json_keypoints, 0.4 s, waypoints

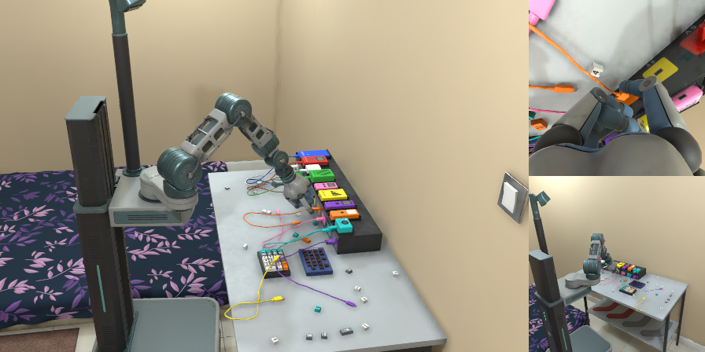R 616 86 38, 53 6 -85, 84 10 53, 0, tips 0 21 128, 19 0 158, 0 -19 95, -18 0 158. Base. Camera 322 -1707 1115, 6 89 -46, 100 -6 2
{"arm": {"points": [552.8, 79.2, 140.1, 607.4, 85.0, 33.0, 624.2, 86.9, 43.5], "thumb": [0.0, 21.5, 128.0], "index": [19.1, 0.0, 158.0], "middle": [0.0, -18.7, 95.3], "ring": [-18.3, 0.0, 158.0]}, "base": [0.0, 0.0, 0.000]}

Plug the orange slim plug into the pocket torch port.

{"arm": {"points": [549.9, 78.5, 149.1, 604.5, 84.4, 41.9, 621.4, 86.3, 52.5], "thumb": [0.0, 27.4, 121.6], "index": [20.3, 0.0, 157.4], "middle": [0.0, -23.3, 98.0], "ring": [-20.1, 0.0, 158.1]}, "base": [-0.2, 0.0, 0.000]}
